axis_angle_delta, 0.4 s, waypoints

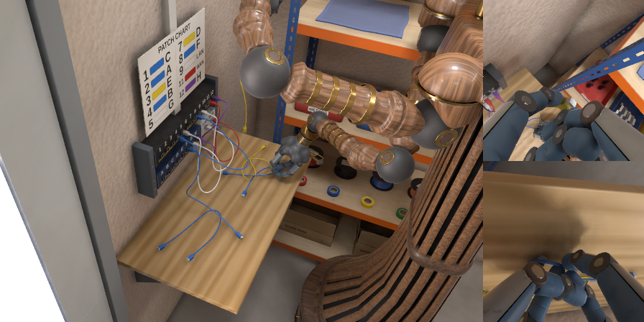R 513 -99 30, 41 16 -90, 59 71 39, 0, tips 0 23 145, 11 0 179, 0 13 167, -10 -1 178. L 655 -138 662, 16 -63 -76, -3 -77 63, 0, tips 0 -21 145, 15 0 181, 0 24 105, -13 0 181. Base. Camera 266 1226 1254, 22 -72 -66, -94 -34 5

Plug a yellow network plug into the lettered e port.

right position: 0.0 0.0 0.0; thumb: 0.0 -0.3 0.5; index: -0.6 0.1 -0.3; middle: 0.0 -1.4 -1.0; ring: 0.5 0.1 -0.3
left position: -4.6 4.6 -0.6; rotation: -0.03 0.10 -0.99 3.7; thumb: 0.0 -0.5 -0.6; index: -1.5 0.1 -0.8; middle: 0.0 0.1 0.6; ring: 1.4 -0.1 -0.8
base: 0.0 0.0 0.0
